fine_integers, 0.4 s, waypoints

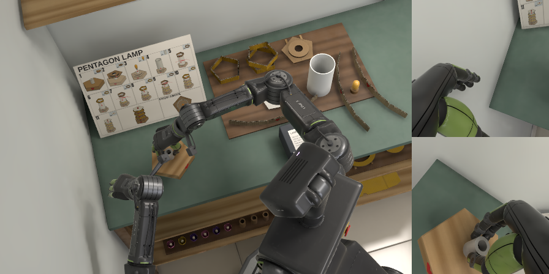R 548 -91 142, 1 -1 -100, 80 60 0, 18, tips 15 29 124, 24 61 126, 5 63 126, -10 43 56, -22 42 51. L 535 106 244, 0 0 -100, -100 0 0, 96, tips 15 12 123, 21 -106 124, 4 -106 125, -13 -107 122, -28 -104 102. Base. Camera -68 450 1740, 30 -36 -88, -87 -48 -9
54847,-9124,14230,13939,27973,-111,1776,1542,2920,12398,2375,6090,12555,536,6301,12569,-1008,4279,5582,-2198,4184,5104,53456,10578,24427,22214,-22197,-43,9600,1509,1197,12309,2108,-10566,12423,399,-10620,12529,-1252,-10689,12155,-2813,-10438,10221,0,0,0

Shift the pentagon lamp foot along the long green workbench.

51956,-8730,11711,6452,30641,-49,276,1785,5256,11564,2164,4879,12134,525,5025,12009,-1036,4234,5594,-2147,4151,5106,53409,10567,24467,22226,-22211,-20,9600,1509,1197,12309,2108,-10566,12423,399,-10620,12529,-1252,-10689,12155,-2813,-10438,10221,11,8,3
